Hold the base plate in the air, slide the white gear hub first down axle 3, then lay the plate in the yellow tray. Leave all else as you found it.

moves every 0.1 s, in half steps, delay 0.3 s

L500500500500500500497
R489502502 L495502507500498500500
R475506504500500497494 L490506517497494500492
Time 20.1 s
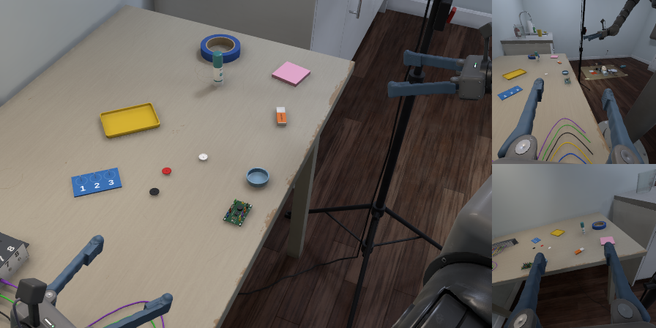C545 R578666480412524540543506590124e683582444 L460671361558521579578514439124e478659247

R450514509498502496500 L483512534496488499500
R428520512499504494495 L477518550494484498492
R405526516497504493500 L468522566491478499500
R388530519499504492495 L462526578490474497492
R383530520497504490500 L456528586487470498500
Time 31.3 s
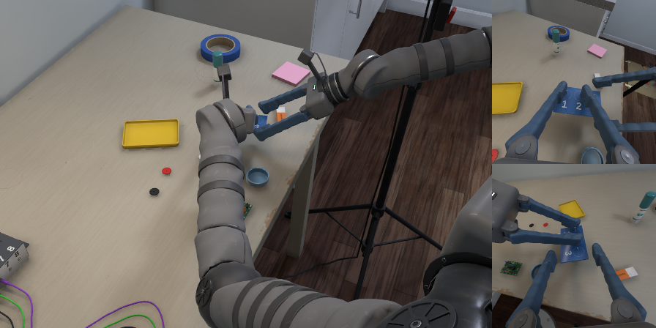C545 R509699479419558511513500599077e641636467 L497697485512555583599500486031e496669348

hold
R500500500502500501486
hold
hold
hold
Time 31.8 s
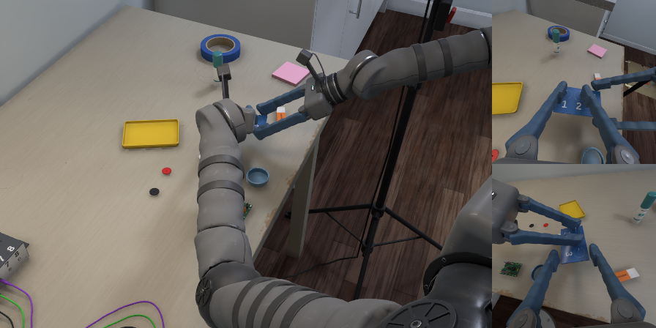C545 R508699479419558511513500599065e641636467 L497697485512555583599500486031e496668348

R500500500500500500492
hold
hold
L502500501500500500510
L502500501500500500508
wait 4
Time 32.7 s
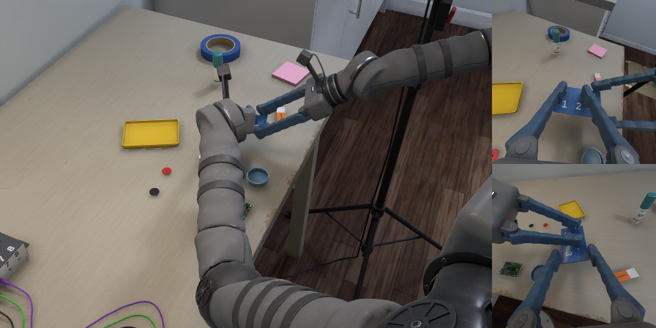C545 R508699479419557512513499599058e641637467 L497697485512555583599500486031e496668348

L499492494
L498478486
L487470474500504500500
L467470460499510502500
L445484446497518500500
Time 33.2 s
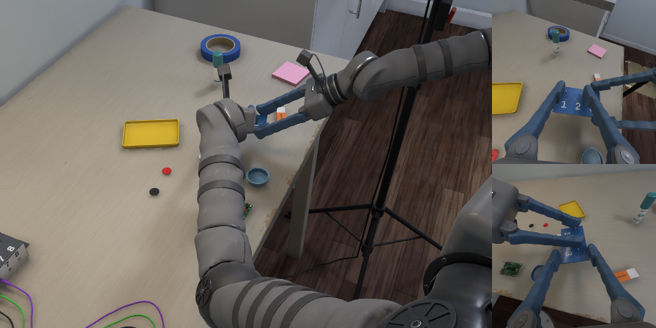C545 R508699479419557512513499599058e641637467 L497697485512555583599500486039e496668348

L424504434497526500500e437482453
L418532432497530500491e448486456
L423558436498526499500
L444578455498520499489
L467586481498512499500
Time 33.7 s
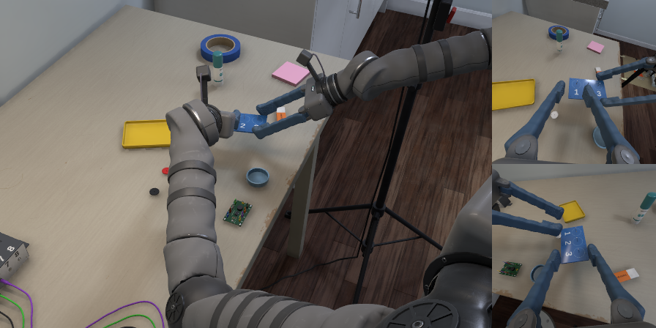C545 R508699479419557512513499599058e641637467 L489693476518556581598500478039e487667341

L487576505
L500558517
L503536517
hold
L502506504
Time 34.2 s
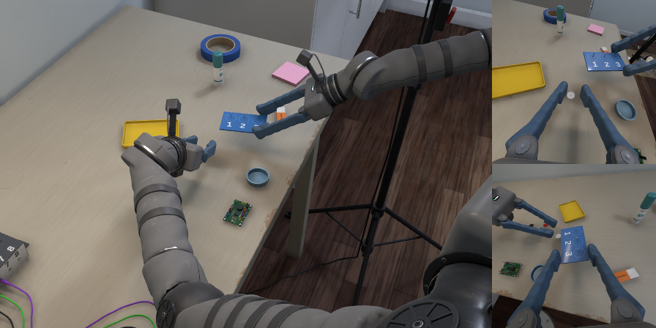C545 R508699479419557512513499599058e641637467 L478707468530557577593499464028e484666338

hold
hold
L500500500
L499504502
L500512507502502501500
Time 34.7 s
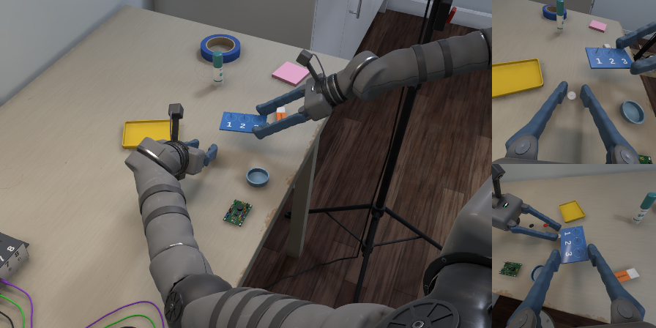C545 R508699479419557512513499599058e641637467 L479712470529557577594500465028e486666342

L500518510
L503520510
L503516507
hold
hold
R500500500
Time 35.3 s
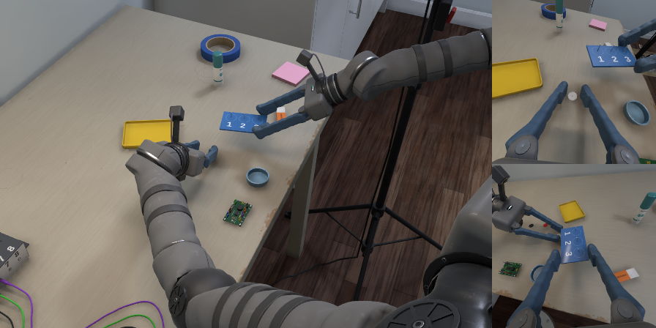C545 R508699479419557512513499599058e641637467 L479714471530556577593500464028e488665344

L500504503500498500490
hold
hold
hold
L502504501
hold
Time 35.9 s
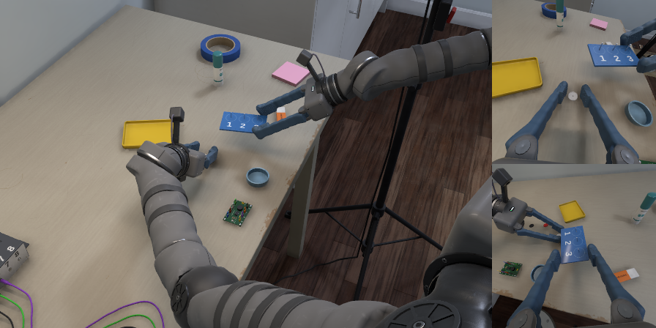C545 R508699479419557512513499599058e641637467 L479715472529556577593500464028e488665344

L501502498
L501498498
L501494498
L501488498
L500484500
L500482500
L498488499
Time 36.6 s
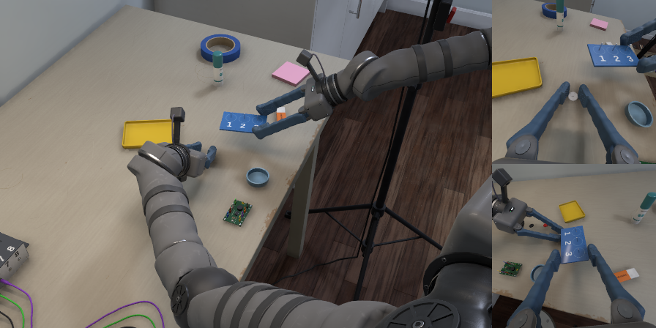C545 R508699479419557512513499599058e641637467 L479715472529556577594500465019e488666344

L498492499
hold
hold
hold
L500484500500502500500
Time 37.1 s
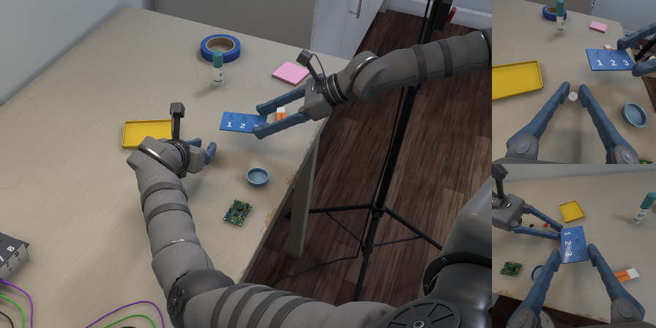C545 R508699479419557512513499599058e641637467 L479712472529556577594500465019e487665343

L498464499500504500500
L496436499500506500500
L498418499500508500500
L511402505500510500500e475468504
L529400511500514500500e482466514
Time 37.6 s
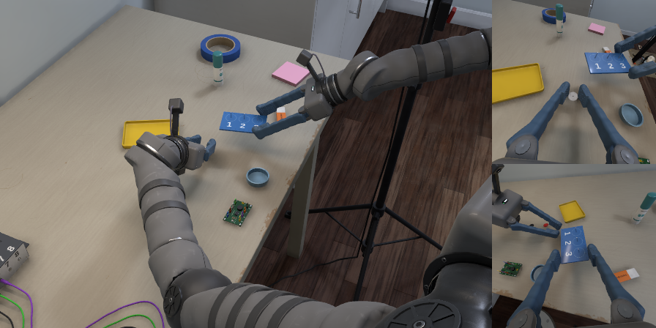C545 R508699479419557512513499599058e641637467 L479709472530556577593500463019e486665343

L563422525500518500500
L593454539500522500500
L610482546500522500500
L610492546501520498500
L595498538501516498500
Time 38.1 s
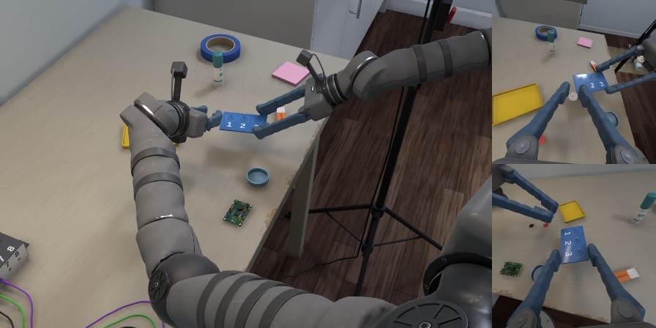C545 R508699479419557512513499599058e641637467 L485690474537556574589501455019e482658344

L578504531501514498500
L556512525
L537520517
L520516509
L508510503
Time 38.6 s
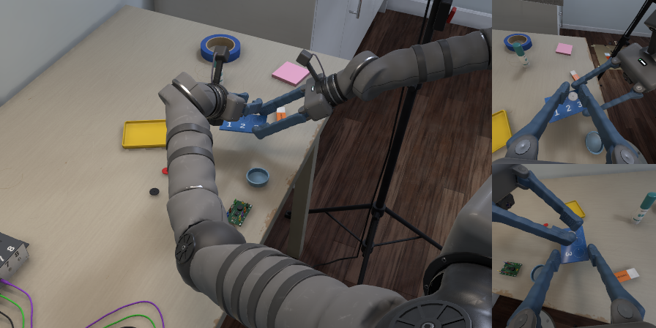C545 R508699479419557512513499599058e641637467 L506689483547556568582500443019e489654355

L502502501
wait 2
L500502500497500500500
L500504500
L500506500
L498506499498500499500
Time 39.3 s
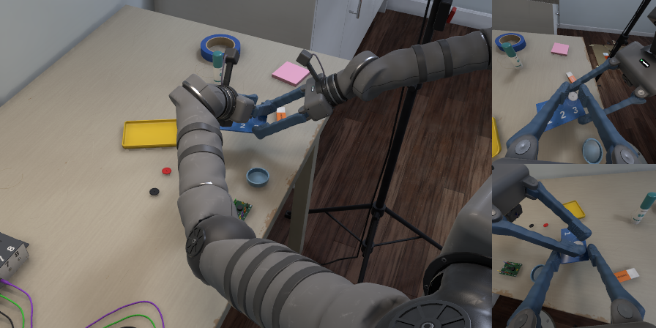C545 R508699479419557512513499599058e641637467 L510691484548556568582500443019e493654357

L500506500
L500504500
hold
L500502500
hold
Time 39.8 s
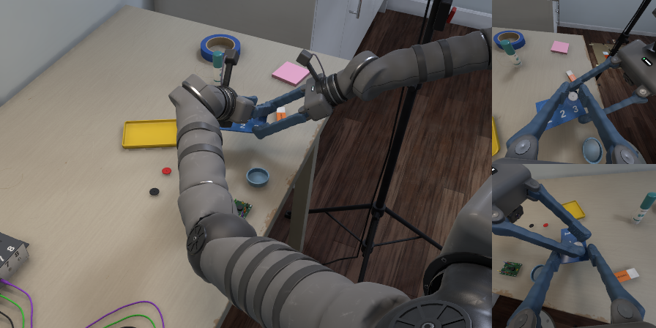C545 R508699479419557512513499599058e641637467 L509692484548557567582499443019e493654358

hold
hold
L500500500501500498500
L500502500501500496500
hold
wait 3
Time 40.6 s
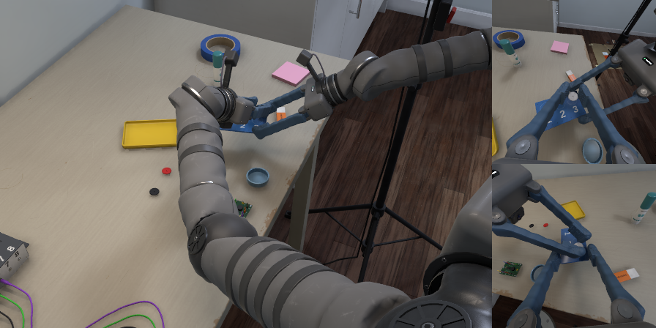C545 R508699479419557512513499599058e641637467 L509693484548556567582498443019e493654358

L500500500501500498500
hold
hold
hold
L500502500
hold
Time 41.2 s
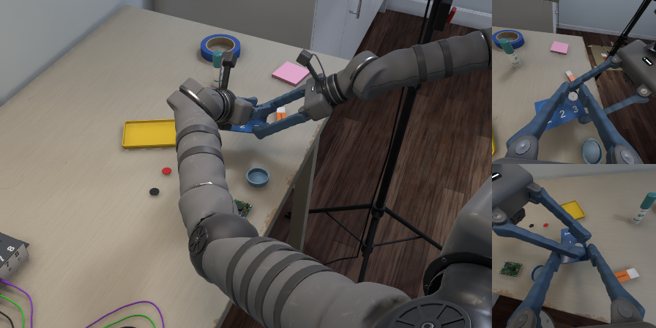C545 R508699479419557512513499599058e641637467 L509693484549555568582497443019e494654358

L500504500
hold
hold
L500502500
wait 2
L501500498502500501500
L501500498503500502500
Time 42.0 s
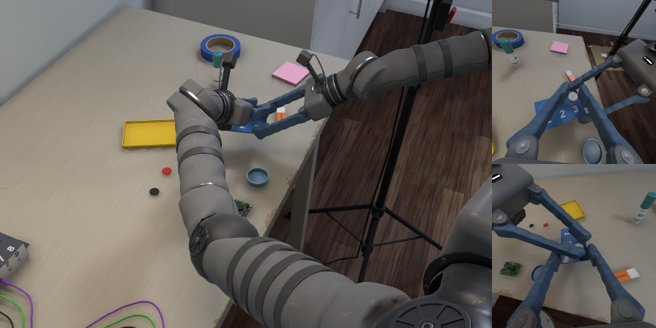C545 R508699479419557512513499599058e641637467 L509693484549555568582497443019e494654358

L501500498
hold
L500500500502500501500
hold
hold
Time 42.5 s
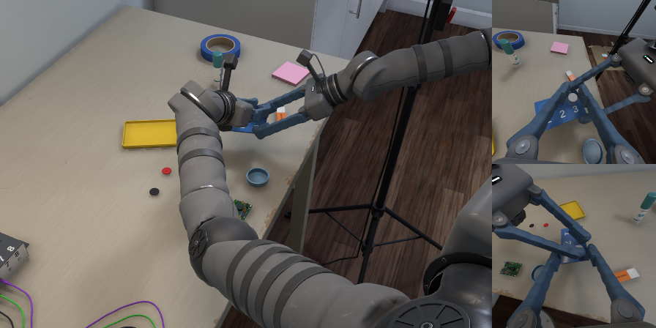C545 R508699479419557512513499599058e641637467 L510694484549554568582499443018e494655357

hold
L500500500500500500506
hold
hold
hold
hold
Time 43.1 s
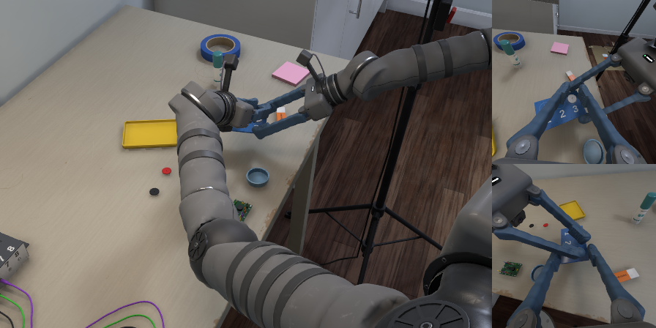C545 R508699479419557512513499599058e641637467 L510694484549554569582500443018e494656357

hold
L494486491
L485472480
L468466455500496500500e460520449
R497500500 L454470433500490500500e450534425
R486500502499498502500 L438476412500486500500e440544401
R468500504499496504500 L430476399500484500500e439540388
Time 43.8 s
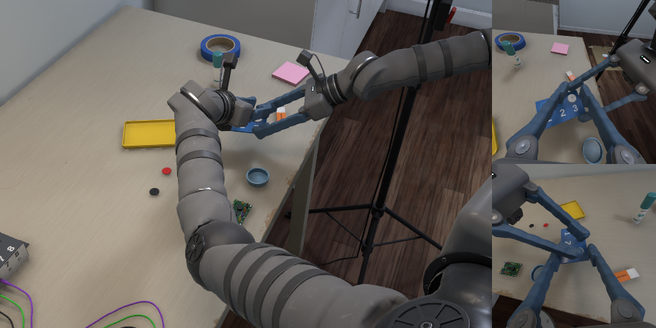C545 R508699479419557512513499599058e641637467 L509692483548554569582500443024e492656356

R447502509500494510500 L424478392498484499500e442532385
R430504509501492516500 L421478390498484499500
R415504513502490518500e420498509 L421478390500484497500
R402504514502490518500e398478513 L423478391501484498500
R392504517500490514500 L430478402501484498500
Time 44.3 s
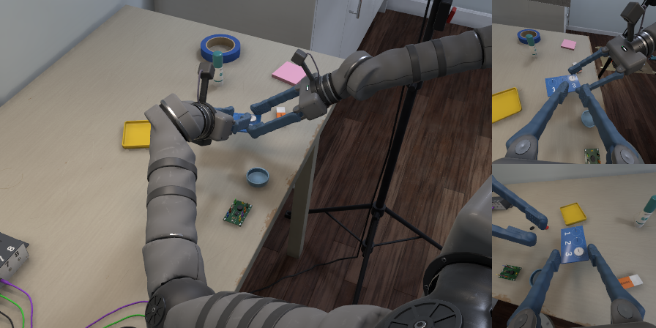C545 R504699479417555510511500599058e637637467 L496686465541555573587500451024e479664335

R390506517500490510500 L439482413500488500500
R390508520499488502500e339434492 L453486435500490500500
R390510520499488494500e326430475 L466490454500494500500
R396514519499490484500e317428454 L481496475
R403518520502492477500e320444432
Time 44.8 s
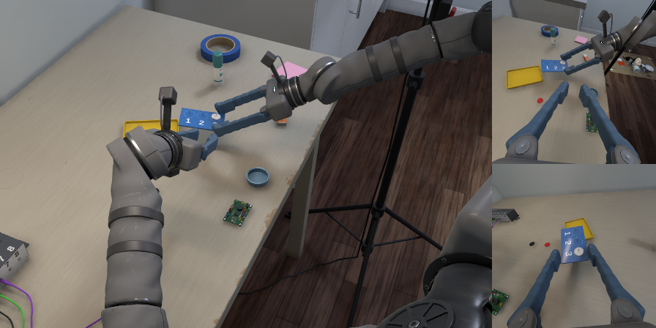C545 R483701482411545503503501600058e614632470 L480681442531554578593500463024e471667312

R416518519503496468500e337464419
R428520515504498463500e365496417
R446518511504500466500e406520429
R465520507504502473500e439536444
R483516507e469528468
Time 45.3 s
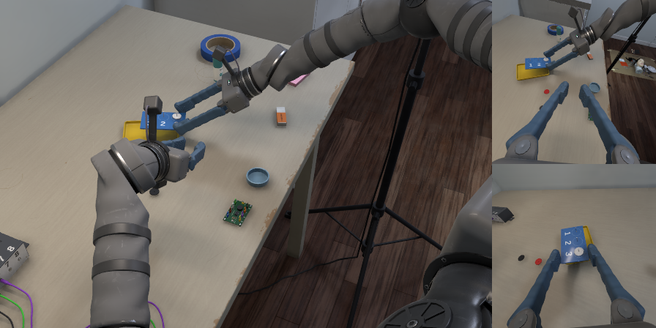C545 R461704486416554494495502600058e576619460 L475680436529554579594500465024e469667306

R495510504500504493500e486516485
Re498504496
hold
R500500500500500500500
hold
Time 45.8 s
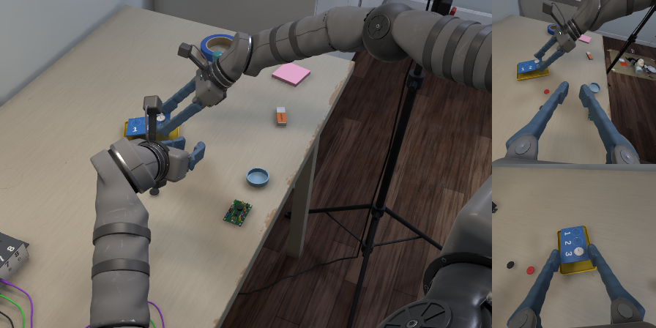C545 R453707488427568496495501600058e562624449 L475680436529554579594500465024e469666306

R500502500
R504510501502498501500
R506516502502496504500
R508520503502496504500
R504518501
R500516500e506526499
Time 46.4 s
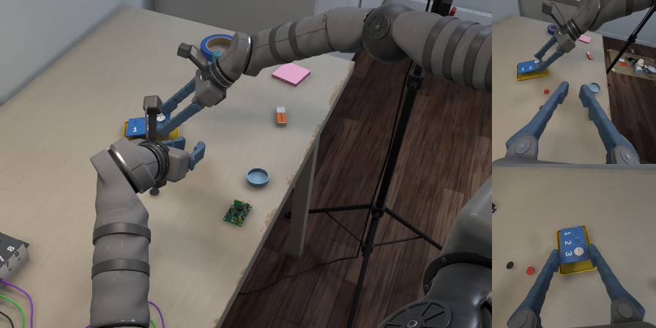C545 R453708488427568496495501600058e562624449 L475680436529554579594500465024e469666306

R500516500
R500512500
R502506501500500500510
R500502500500500500505
hold
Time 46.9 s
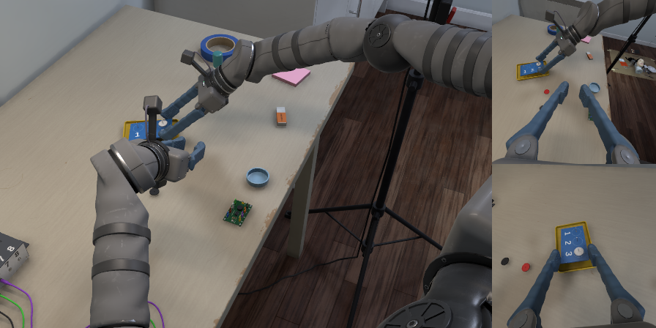C545 R454712488426567495494500600058e563630449 L475680436529554579594500465024e469666306

hold
hold
hold
hold
hold
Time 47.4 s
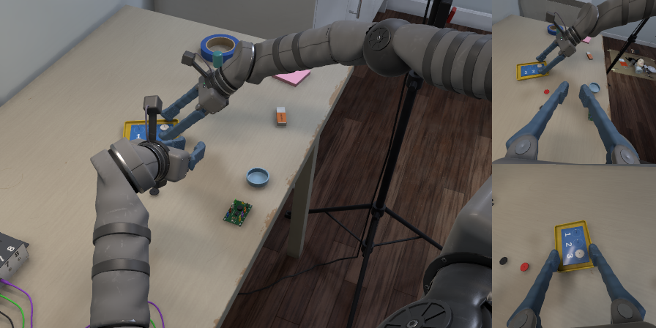C545 R454712488426567495494500600063e563631448 L475680436529554579594500465024e469666306

R503486500
R504472498500502500500
R505466496500510503500
R505476493502520504500
R504488491503530507500
R503494490501538508500
R505498489503542510500
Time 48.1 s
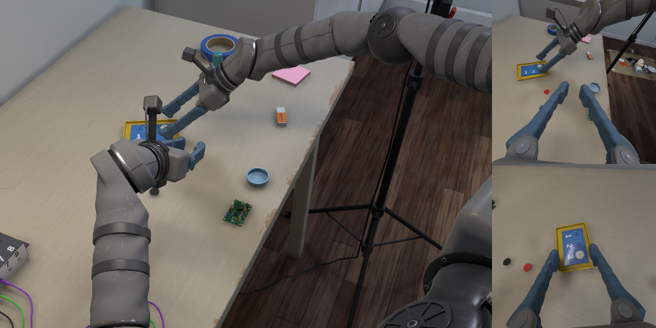C545 R455709488425567497496500600064e565625452 L475680436529554579594500465024e469666306

R504500488503544510500
R506502487503544510500
R506502487503544510500e503512500
R506502487504544508500e503528500
R506504487504542508500e504542498
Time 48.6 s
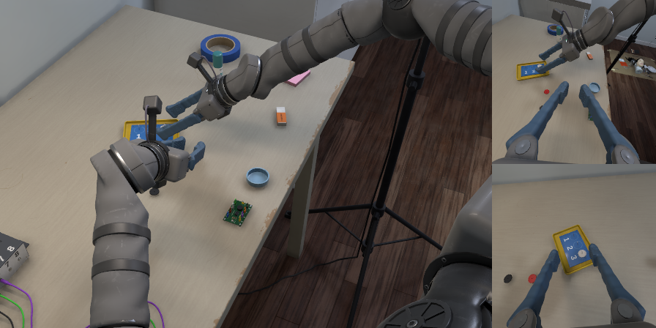C545 R455707486424563516519499598064e570617457 L475680436529554579594500465024e469667306

R505502489503538507500e502546494
R507502490503534507500
R505500493503526507500
R503502495502518504500
R501502498
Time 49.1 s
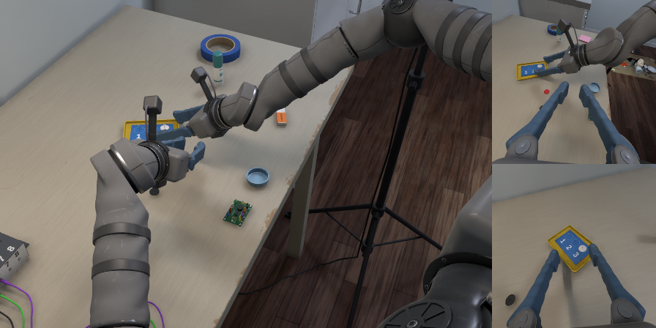C545 R457708483430557543552499585064e571623456 L475680436529554579594500465024e469666306

R500500500502504501500
R500500500
R500500500
hold
R500502500
